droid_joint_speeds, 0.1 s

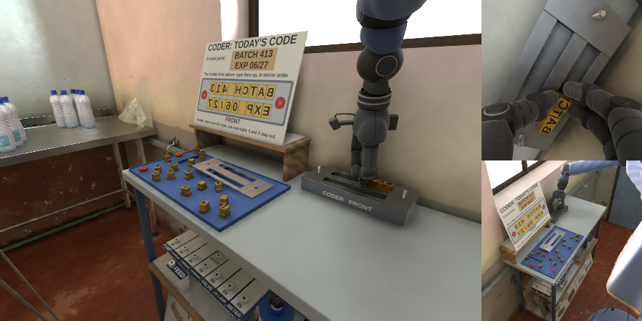R joints 104 48 -115 92 -63 1 100, 887 -372 67, 23 6 -97, 80 55 23, 7, tips 0 -16 175, 15 11 176, -15 17 178. Torso joints 638. Base. Camera 313 -606 320, 58 73 -36, 78 -63 -2

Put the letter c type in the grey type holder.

[-0.02, -0.16, -0.01, -0.27, -0.21, 0.28, -0.08, 1.00, 0.000, 0.000, 0.000, 0.000, 0.000, 0.000, 0.000, -0.014, -0.009, -0.001, 0.000, 0.000, 0.00]
